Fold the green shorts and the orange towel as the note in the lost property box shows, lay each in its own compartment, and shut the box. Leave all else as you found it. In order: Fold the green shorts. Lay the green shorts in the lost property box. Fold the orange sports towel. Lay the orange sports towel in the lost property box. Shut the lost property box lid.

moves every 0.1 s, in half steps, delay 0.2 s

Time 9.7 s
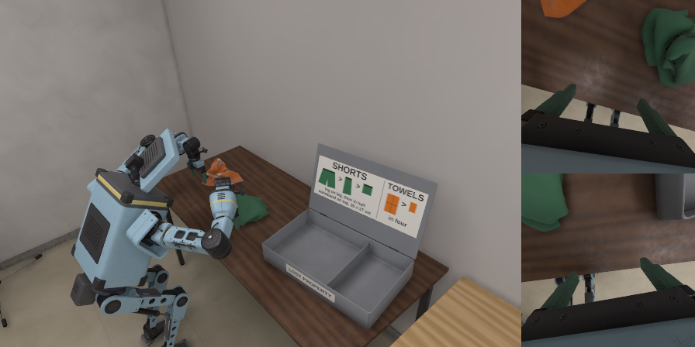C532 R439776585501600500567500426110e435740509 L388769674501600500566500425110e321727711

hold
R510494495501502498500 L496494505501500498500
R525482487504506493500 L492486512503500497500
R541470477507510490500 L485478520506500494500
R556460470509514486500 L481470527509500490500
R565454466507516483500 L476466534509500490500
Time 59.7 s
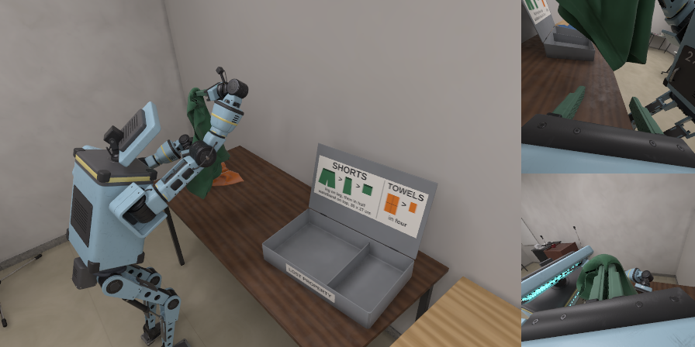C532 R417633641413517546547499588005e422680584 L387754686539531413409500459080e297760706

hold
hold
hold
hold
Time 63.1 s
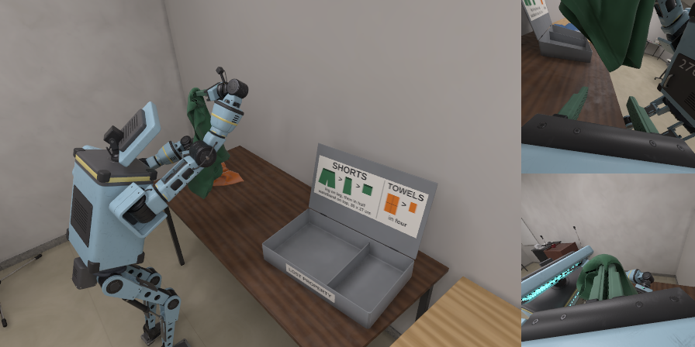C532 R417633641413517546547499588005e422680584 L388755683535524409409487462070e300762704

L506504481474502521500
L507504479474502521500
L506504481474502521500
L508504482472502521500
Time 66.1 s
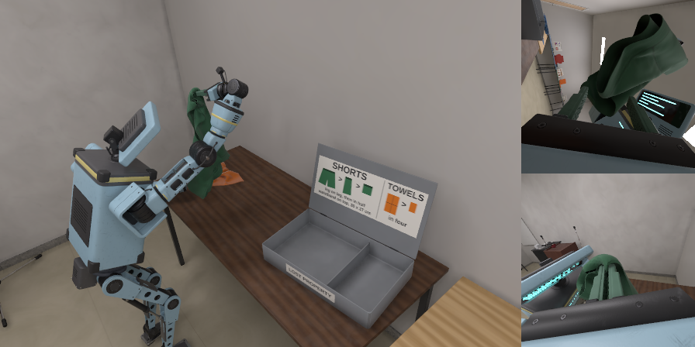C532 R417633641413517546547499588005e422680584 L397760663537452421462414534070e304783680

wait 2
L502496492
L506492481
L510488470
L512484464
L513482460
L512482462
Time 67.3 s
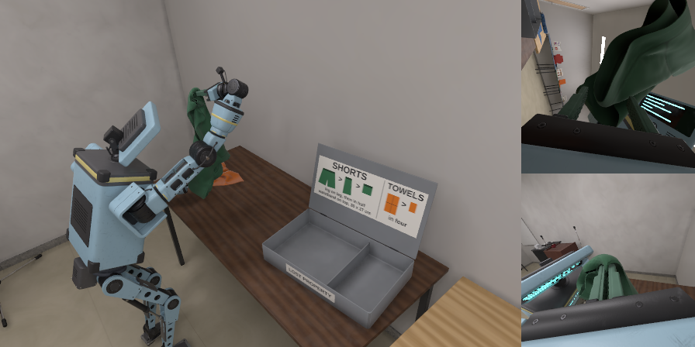C532 R417633641413517546547499588005e422680584 L401754651537452421462414534070e306785675

L500500500
hold
L500500500500500500460
L500500500500500500460
L500500500500500500460
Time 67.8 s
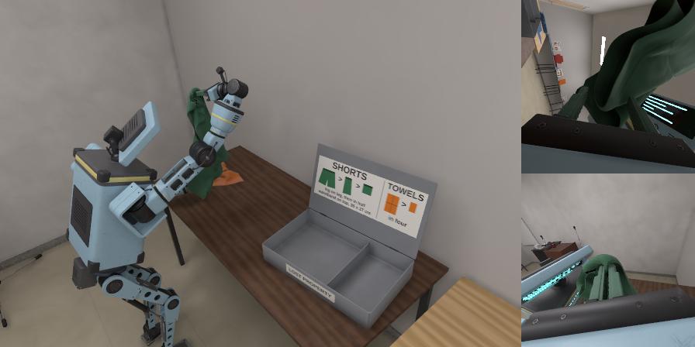C532 R417633641413517546547499588005e422680584 L401754650537452421462414534070e306785675

L500500500500500500460
L500500500500500500490
L500500500500500500490
L498500499500500500490
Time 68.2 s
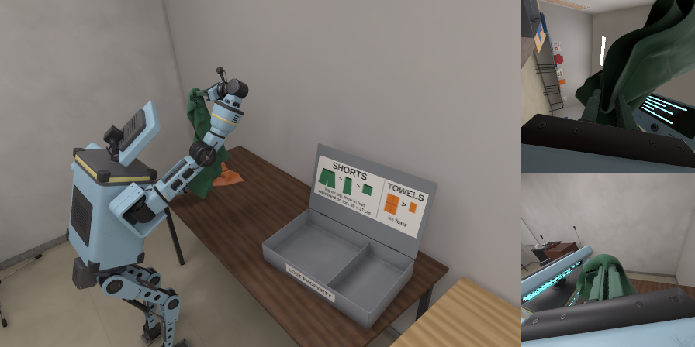C532 R417633641413517546547499588005e422680584 L401754650537452421462414534014e306785675

L498498499500500500490
L500500500500500500495
L500500500500500500494
L500500500
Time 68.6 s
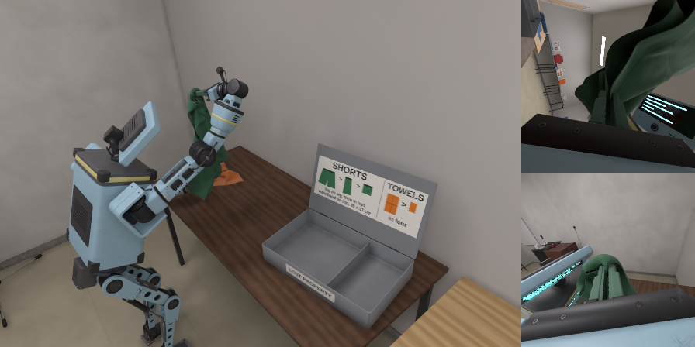C532 R417633641413517546547499588005e422680584 L401754650537452421462414534013e306785675

hold
hold
hold
hold
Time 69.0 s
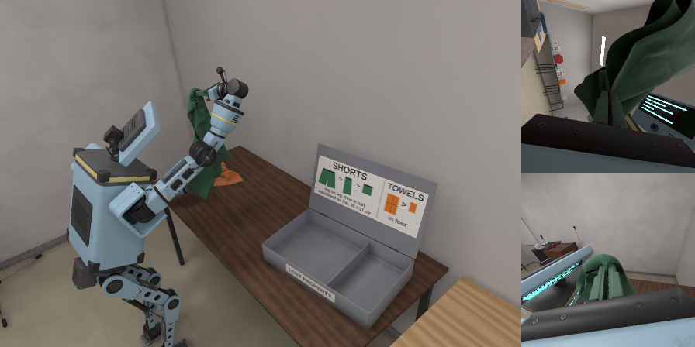C532 R417633641413517546547499588005e422680584 L401754650537452421462414534004e306785675

hold
hold
hold
hold
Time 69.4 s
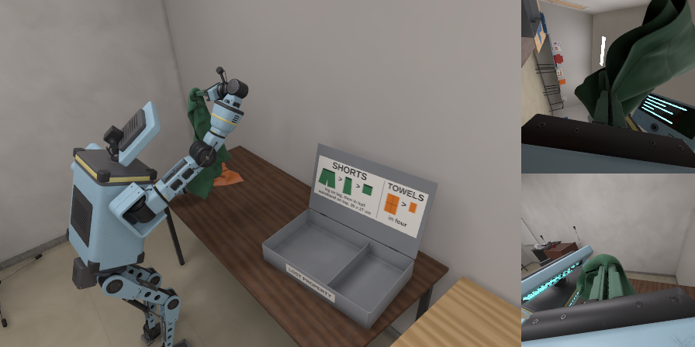C532 R417633641413517546547499588005e422680584 L401754650537452421462414534004e306785675

hold
hold
hold
hold
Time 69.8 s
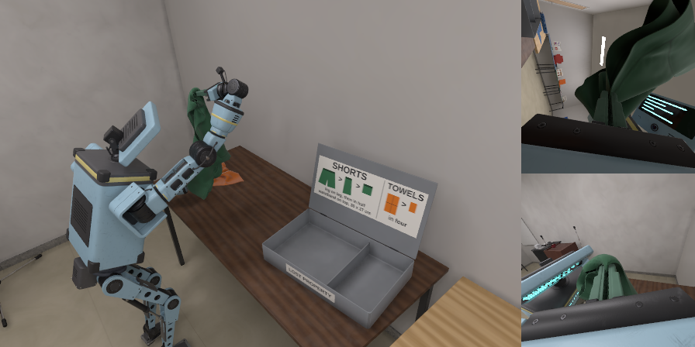C532 R417633641413517546547499588005e422680584 L401754650537452421462414534004e306785675

hold
hold
hold
hold
hold
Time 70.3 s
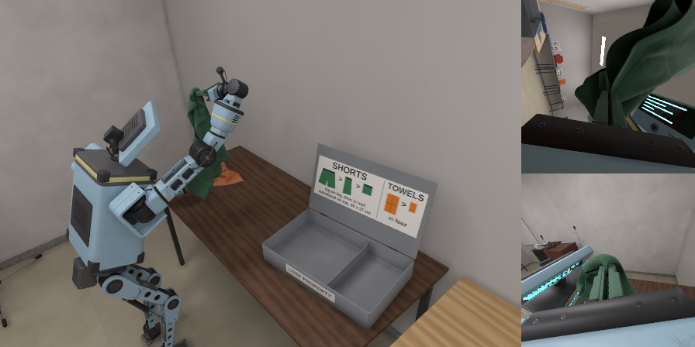C532 R417633641413517546547499588005e422680584 L401754650537452421462414534004e306785675

hold
hold
hold
hold
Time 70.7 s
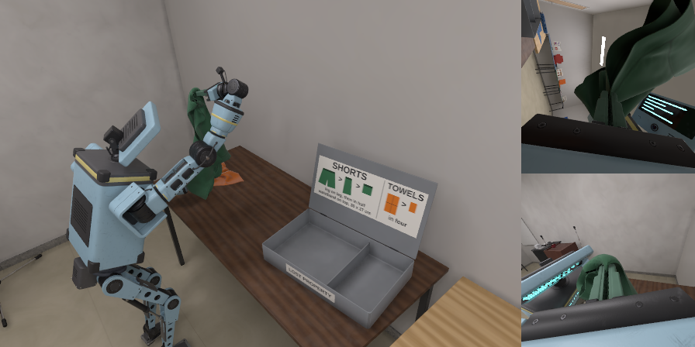C532 R417633641413517546547499588005e422680584 L401754650537452421462414534004e306785675

hold
hold
hold
hold
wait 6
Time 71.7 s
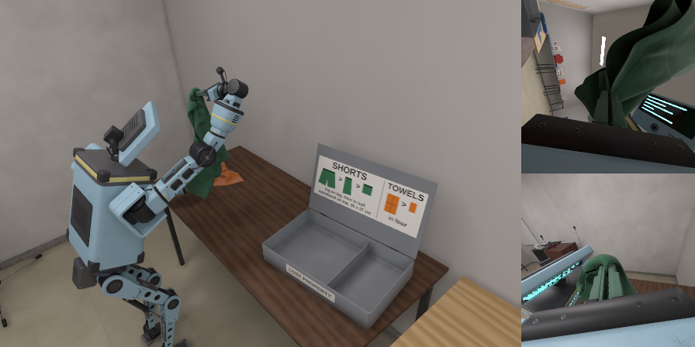C532 R417633641413517546547499588005e422680584 L401754650537452421462414534004e306785675

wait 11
R505510497498502499500 L499490502506498496500
R511522493499504497500 L499478504511494491500
R518534491497506497500 L498464508519492487500
R519542487495508496500e533546481 L498456508522490484500
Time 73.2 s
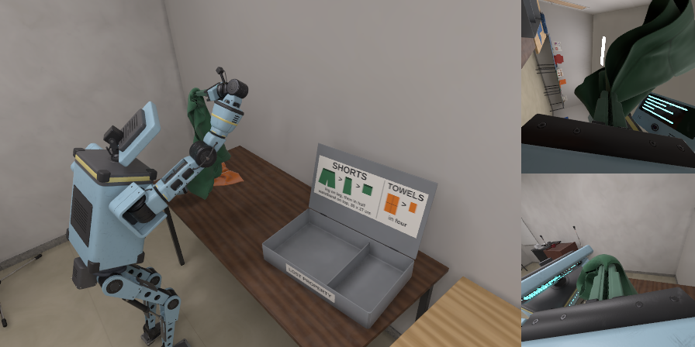C532 R418635640414518547548500588005e424683584 L401752650537453420460414532004e306784676

R519544487495508496500e535546469 L497454510523490482500
R521546486495508496500e531542468 L497456510524490483500e500478534
R521546488496508494500e527540469 L497452510524490483500
R519542487497508495500e526536464 L498450512523490482500
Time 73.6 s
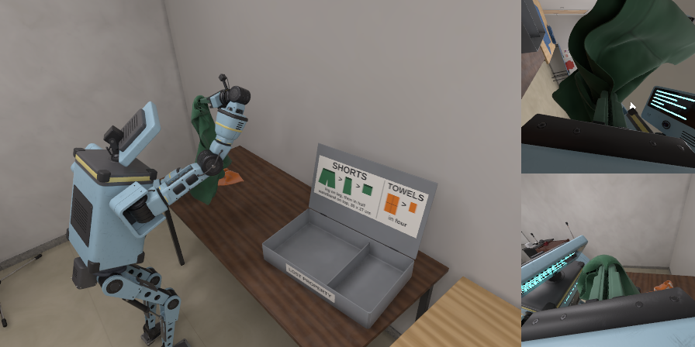C532 R422644638418523552554501584005e431694579 L400744652538462416448416514004e306781682

R523548488495508496500e523536467 L499458510522490484500
R521542486496508494500 L499452510524490483500
R521544486496508494500 L497452510524490483500
R523546488496508494500e514534469 L496456511523488482500
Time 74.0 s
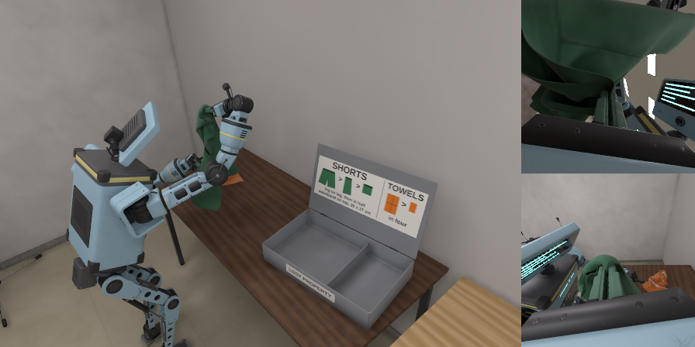C532 R427654635422527556559501581005e436701572 L400733654541473413437423495004e307775688

R521544486496508494500e515528459 L498454512523488482500
R521544486496508494500e514524463 L499454510523490482500
R523544486495508496500 L499454510523490482500
R523544488495508496500 L498454512524490485500
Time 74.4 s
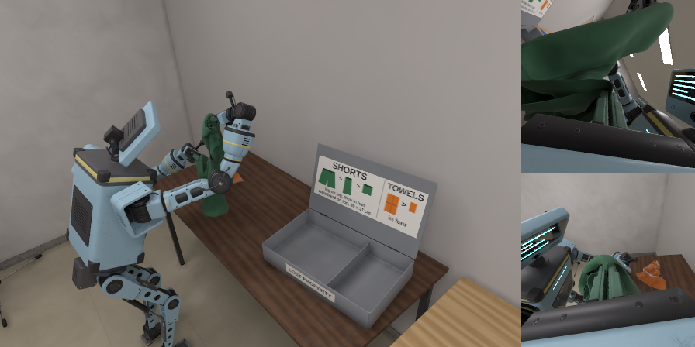C532 R432664632427533560564501577005e439708564 L400723656545482412428435476004e308769694

R521544488496510494500 L498452512524490485500
R521544486496510494500 L498452512523490482500
R522544484496508494500 L498454512523490482500
R521544486496508494500 L498454512524490483500
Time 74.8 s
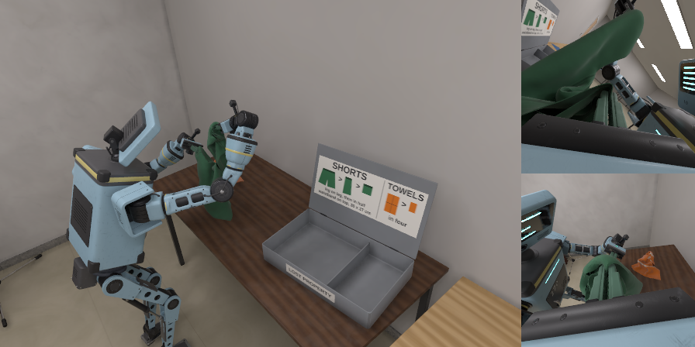C532 R436674629433538564569501572005e441714558 L399713659550492414423450460004e310762699

R523544488496510494500 L498452512524488483500
R523544488496508494500 L498452512523488482500
R521544486496508494500 L498452512523490482500
R521544486496510494500 L500452513524490483500e501456521
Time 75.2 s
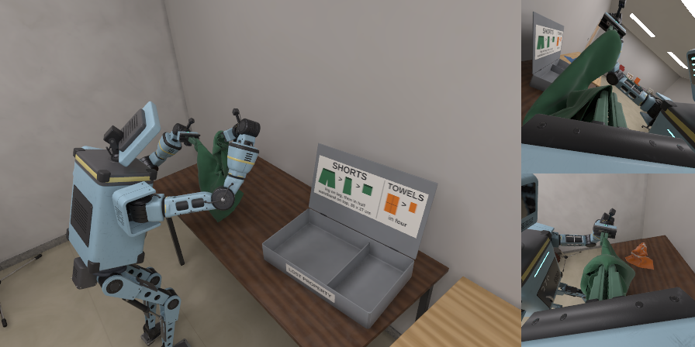C532 R441684626439543567574501567005e441720552 L399703661557500418422469446004e311754703

R523544486495510496500 L500452513524490483500
R521544486495508496500 L498454512522490484500
R516536488497506495500 L498462512517492487500
R513524492497504495500 L499472508514494490500
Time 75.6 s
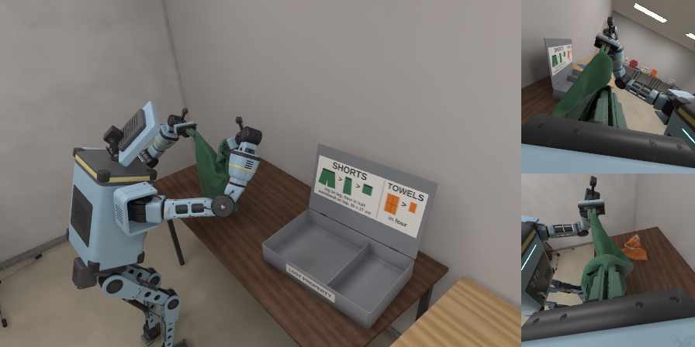C532 R446694623445547569578501562005e441725546 L399692664563507423423490437004e312745707

L499486504506496494500
R503502499500502500500
R500500500
L500498500
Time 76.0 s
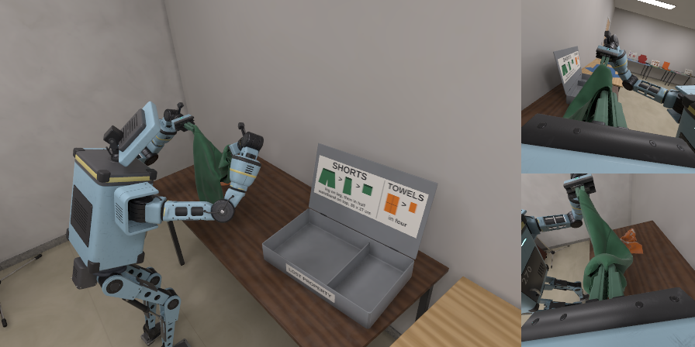C532 R449698622448550569580499560005e441727544 L398688665567509426426500433004e312742708

hold
hold
hold
hold
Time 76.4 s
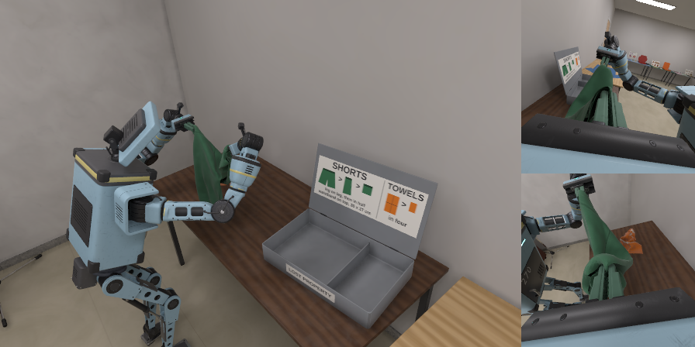C532 R449698621448550570580499560005e441727544 L398687665567508426426500433004e312742708

hold
hold
R501508498500500500540 L501488503502500501500
R503520497500500500540 L501472503503498503500
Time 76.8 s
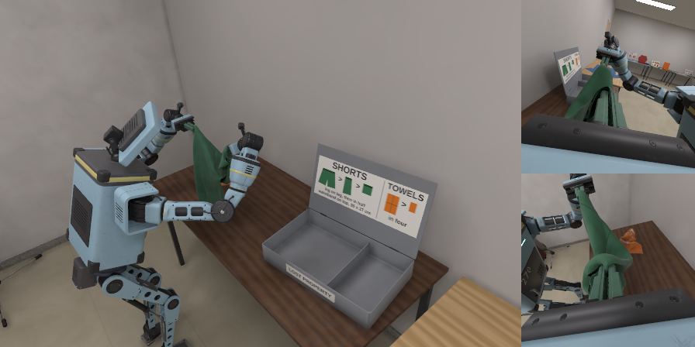C532 R449698621448550570580499560005e441727544 L398687665567508426426500433004e312742708

R506528494502500501540 L501458503503496503500
R507534492502500501540e497518478 L503450505503496503500
R506538494499500502535 L502444507505496504500
R504538493 L502444507505496504500
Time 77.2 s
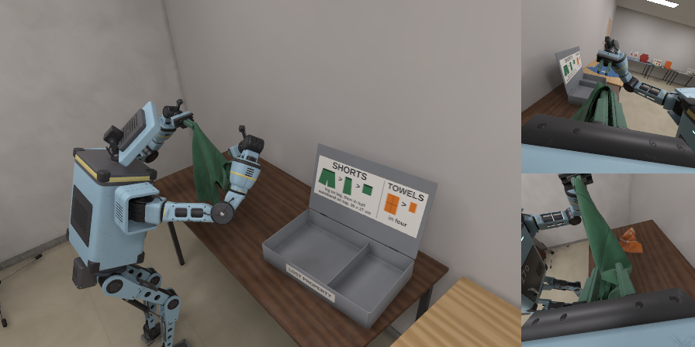C532 R449703621448549570580499560042e440731541 L399681666568511427427500432004e314734710

R504536493 L502444507503496503500
R506536494502500501500 L502446507503496505500
R506538494 L502444507504496506500
R507538492 L503446505505496504500
